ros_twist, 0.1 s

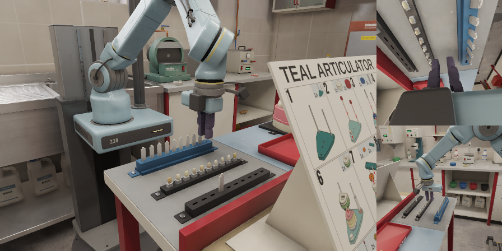R 599 20 87, -1 0 -100, -100 1 1, 14. Base. Camera 997 -347 283, -75 58 -32, 61 79 1

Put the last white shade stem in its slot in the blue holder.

twist: {linear: {x: 0.207, y: -0.121, z: -0.001}, angular: {x: 0.00, y: 0.00, z: 0.00}}
gripper: {position: 0.014}
cmd_vel: {linear: {x: 0.000, y: 0.000}, angular: {z: 0.00}}
